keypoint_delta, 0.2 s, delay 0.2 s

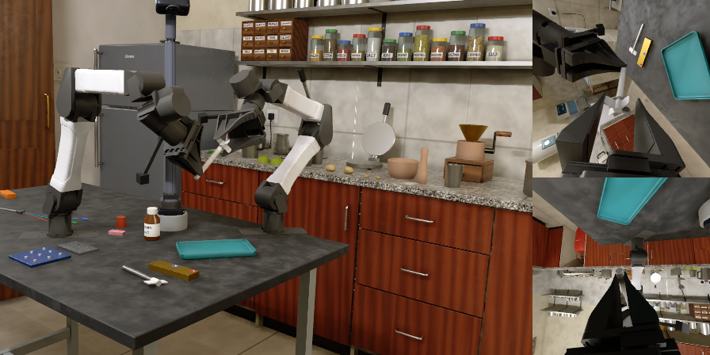R -158 200 1248, 62 59 51, -72 17 67, 11. L -110 141 1329, -21 55 -81, 34 82 46, 50. Camera 412, 1 16 99, 100 -4 0

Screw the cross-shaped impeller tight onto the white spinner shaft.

R500500500497502503504500497 L495488496485487496518528512
